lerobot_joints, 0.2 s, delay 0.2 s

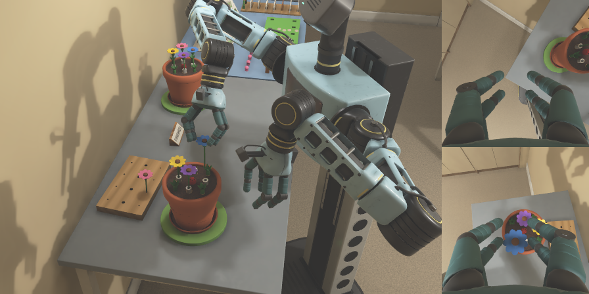R joints 123 36 -96 121 -80 60 -53, 410 22 314, 34 43 -84, 78 -62 0, 38, tips 19 -27 131, 19 27 131, -19 29 131, -19 -30 131. L joints 98 76 -59 131 -75 109 -33, 360 274 329, 26 0 -97, 0 -100 0, 35, tips 19 26 131, 19 -26 131, -19 -26 131, -19 26 131. Torso joints 681. Base. Camera 686 914 1038, -27 -73 -63, -94 34 0
{"right_j1.pos": 123.1, "right_j2.pos": 35.8, "right_j3.pos": -96.5, "right_j4.pos": 121.0, "right_j5.pos": -79.7, "right_j6.pos": 60.2, "right_j7.pos": -52.9, "right_grip.pos": 34, "right_thumb_x.pos": 18.6, "right_thumb_y.pos": -26.8, "right_thumb_z.pos": 131.0, "right_index_x.pos": 18.6, "right_index_y.pos": 27.0, "right_index_z.pos": 131.1, "right_middle_x.pos": -18.6, "right_middle_y.pos": 29.4, "right_middle_z.pos": 130.9, "right_ring_x.pos": -18.6, "right_ring_y.pos": -29.6, "right_ring_z.pos": 131.0, "left_j1.pos": 97.6, "left_j2.pos": 76.5, "left_j3.pos": -58.9, "left_j4.pos": 131.4, "left_j5.pos": -75.2, "left_j6.pos": 108.5, "left_j7.pos": -33.3, "left_grip.pos": 32, "left_thumb_x.pos": 18.8, "left_thumb_y.pos": 26.1, "left_thumb_z.pos": 131.2, "left_index_x.pos": 18.6, "left_index_y.pos": -25.6, "left_index_z.pos": 131.2, "left_middle_x.pos": -18.6, "left_middle_y.pos": -25.9, "left_middle_z.pos": 131.1, "left_ring_x.pos": -18.6, "left_ring_y.pos": 25.8, "left_ring_z.pos": 131.3, "t1.pos": 680.9, "forward.pos": 0.0, "left.pos": 0.0, "turn_left.pos": 0.0}

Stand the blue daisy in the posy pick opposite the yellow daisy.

{"right_j1.pos": 121.6, "right_j2.pos": 32.1, "right_j3.pos": -98.6, "right_j4.pos": 120.4, "right_j5.pos": -84.2, "right_j6.pos": 57.6, "right_j7.pos": -48.5, "right_grip.pos": 33, "right_thumb_x.pos": 18.6, "right_thumb_y.pos": -27.0, "right_thumb_z.pos": 130.2, "right_index_x.pos": 18.6, "right_index_y.pos": 26.6, "right_index_z.pos": 130.3, "right_middle_x.pos": -18.6, "right_middle_y.pos": 27.4, "right_middle_z.pos": 130.5, "right_ring_x.pos": -18.6, "right_ring_y.pos": -27.5, "right_ring_z.pos": 131.1, "left_j1.pos": 97.6, "left_j2.pos": 76.6, "left_j3.pos": -58.9, "left_j4.pos": 131.5, "left_j5.pos": -75.1, "left_j6.pos": 108.5, "left_j7.pos": -33.3, "left_grip.pos": 32, "left_thumb_x.pos": 18.8, "left_thumb_y.pos": 26.3, "left_thumb_z.pos": 131.2, "left_index_x.pos": 18.6, "left_index_y.pos": -25.9, "left_index_z.pos": 131.3, "left_middle_x.pos": -18.6, "left_middle_y.pos": -26.0, "left_middle_z.pos": 131.1, "left_ring_x.pos": -18.6, "left_ring_y.pos": 26.1, "left_ring_z.pos": 131.4, "t1.pos": 680.9, "forward.pos": -0.1, "left.pos": -0.1, "turn_left.pos": 0.0}
